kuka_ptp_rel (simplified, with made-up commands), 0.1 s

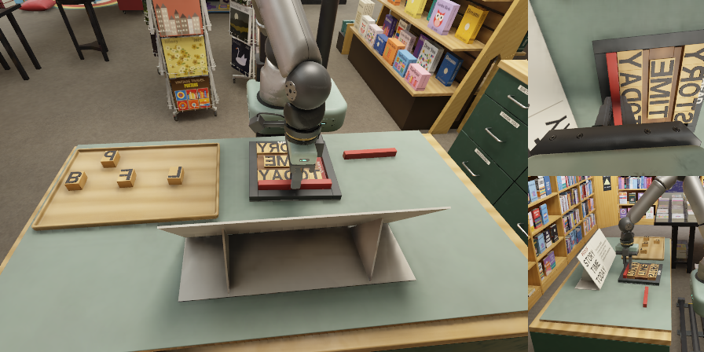R joints 47 29 52 121 -32 45 -61, 459 -29 53, 0 0 -100, -100 6 0, 15. Torso joints 518. Camera 896 -152 498, -71 8 -70, 10 100 2

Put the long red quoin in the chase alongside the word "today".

PTP_REL {A1 -0.13, A2 0.12, A3 -0.14, A4 0.01, A5 -0.12, A6 -0.10, A7 0.10}
GRIP(25.3)
